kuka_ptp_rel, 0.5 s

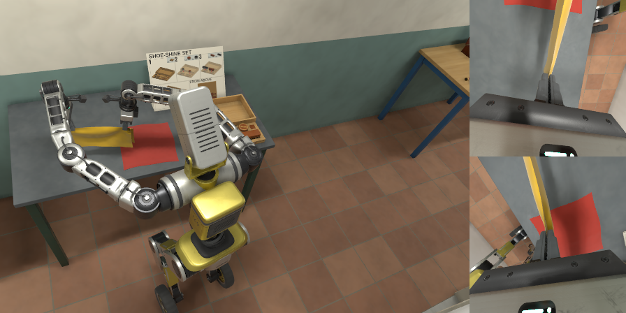R joints 105 -10 -86 54 -79 91 -1, 481 124 206, 6 14 -99, 91 -41 0, 2. L joints 101 35 -84 45 96 -107 -101, 566 318 205, -6 -12 -99, -92 40 0, 2. Torso joints 311. Base. Camera -524 448 1337, 45 -46 -77, -55 -82 17

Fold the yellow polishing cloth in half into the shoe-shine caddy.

R: PTP_REL {A1 -0.08, A2 -0.69, A3 -0.15, A4 -1.44, A5 0.08, A6 0.43, A7 -0.87}
R: GRIP(0.3)
L: PTP_REL {A1 -0.09, A2 -0.36, A3 -0.08, A4 -0.77, A5 -0.07, A6 0.04, A7 -0.42}
L: GRIP(1.2)
SET_base({forward -123.0, left 15.6, turn_left -14.72})
